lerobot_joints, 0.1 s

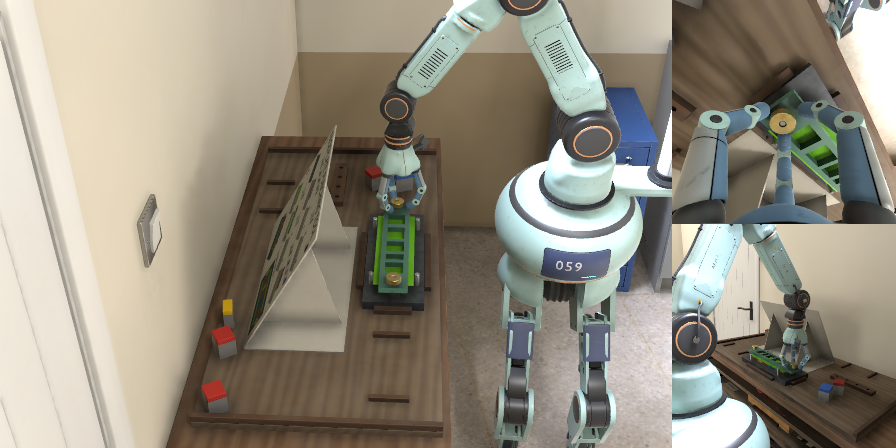R joints 87 21 124 13 35 -119, 11 -400 82, 0 0 -100, 93 37 0, 38, tips 0 -27 146, 23 13 146, -23 14 146. Torso joints 287. Base. Camera 1689 -372 1165, -82 -8 -56, -8 100 -3
{"j1.pos": 86.6, "j2.pos": 21.3, "j3.pos": 123.8, "j4.pos": 12.7, "j5.pos": 35.0, "j6.pos": -118.7, "grip.pos": 27, "thumb_x.pos": 0.0, "thumb_y.pos": -27.2, "thumb_z.pos": 146.2, "index_x.pos": 23.3, "index_y.pos": 13.3, "index_z.pos": 146.4, "middle_x.pos": -22.9, "middle_y.pos": 13.7, "middle_z.pos": 146.3, "t1.pos": 286.5, "forward.pos": 0.0, "left.pos": 0.0, "turn_left.pos": 0.0}

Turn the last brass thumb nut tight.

{"j1.pos": 86.5, "j2.pos": 21.0, "j3.pos": 124.1, "j4.pos": 12.5, "j5.pos": 34.5, "j6.pos": -144.4, "grip.pos": 23, "thumb_x.pos": 0.0, "thumb_y.pos": -23.2, "thumb_z.pos": 146.2, "index_x.pos": 19.3, "index_y.pos": 11.3, "index_z.pos": 146.4, "middle_x.pos": -19.9, "middle_y.pos": 11.7, "middle_z.pos": 146.3, "t1.pos": 286.5, "forward.pos": -0.1, "left.pos": 0.0, "turn_left.pos": 0.0}
